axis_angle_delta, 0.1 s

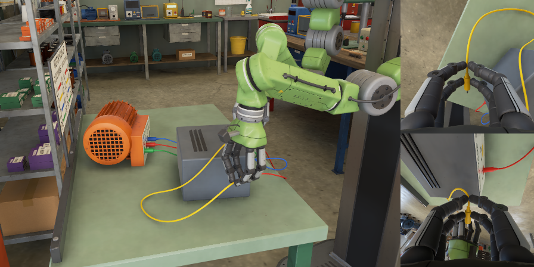R 484 -34 192, 43 18 -89, -81 51 -29, 0, tips 18 -5 148, 18 10 147, -18 13 146, -18 -11 146. L 577 88 128, 10 -4 -99, 23 -97 7, 0, tips 19 8 147, 18 -9 147, -18 -12 146, -18 13 146. Base. Camera 1027 744 558, -43 -82 -37, -88 47 -1

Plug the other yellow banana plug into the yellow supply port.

right position: 1.8 -4.9 1.3; rotation: -0.02 0.29 -0.96 8.9; gripper: 0.0; thumb: 0.0 1.1 -0.6; index: 0.0 -1.7 -0.7; middle: 0.0 -1.2 -0.5; ring: 0.0 1.1 -0.5
left position: -1.1 -1.0 2.6; rotation: -0.16 -0.10 0.98 20.9; gripper: 0.0; thumb: 0.0 -1.1 -0.5; index: 0.0 1.6 -0.7; middle: 0.0 1.2 -0.5; ring: 0.0 -1.2 -0.5
base: 0.0 0.0 0.0
